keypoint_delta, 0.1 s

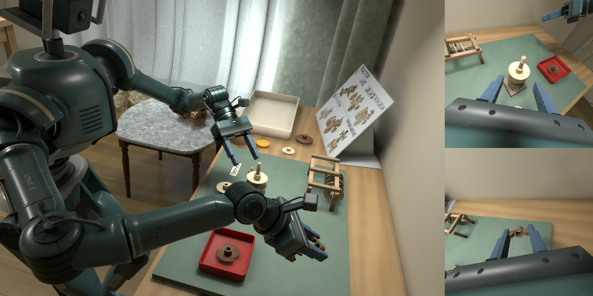R 229 515 496, 78 61 15, 11 9 -99, 37. L 104 522 823, 45 58 -68, -83 -1 -56, 62. Base. Camera 1527, 4 51 86, 100 -7 0

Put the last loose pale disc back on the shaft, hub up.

R500500500501501490499500509 L470525529497501500498502499 B500500500
